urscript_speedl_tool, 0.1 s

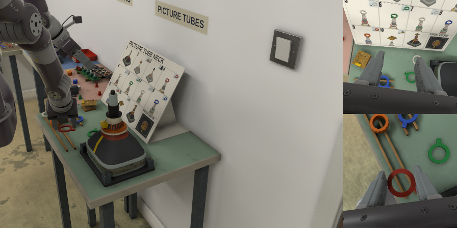R -353 608 1066, -14 86 49, 96 0 27, 50. L -294 436 1224, 57 77 29, 46 -1 -89, 56. Base. Camera 690, 2 46 89, 100 -3 0

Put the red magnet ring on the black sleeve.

speedl(in_tool([0.011, 0.050, -0.088, -0.39, -0.12, 0.64]), a=5) # right
rq_move(146) # right
speedl(in_tool([0.000, 0.000, 0.000, 0.00, 0.00, 0.00]), a=5) # left
rq_move(103) # left
set_base([0.000, 0.000, 0.00])
